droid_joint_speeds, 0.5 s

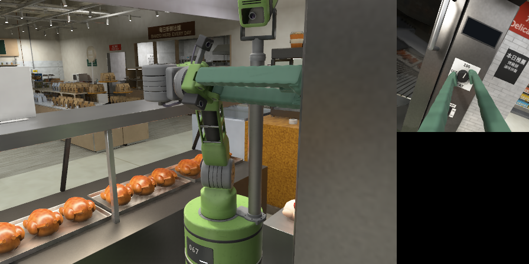R joints -27 20 70 90 63 58, 575 576 1701, 0 100 0, 86 0 52, 39. Torso joints 104. Camera 1013 771 1746, -71 -66 -23, -68 73 -2

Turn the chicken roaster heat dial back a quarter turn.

[0.00, 0.00, 0.01, 0.01, 0.00, -0.29, 0.50, 0.000]
